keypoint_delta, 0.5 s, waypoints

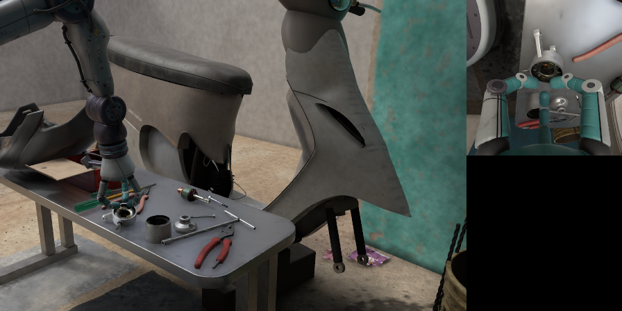R -242 430 971, 9 99 9, 82 -12 56, 19, tips 0 -16 112, 14 8 111, -14 8 111. Camera 932, 0 30 95, 100 -1 0

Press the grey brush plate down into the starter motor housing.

R499497503496501490498501503t500500500i500500500m500500500
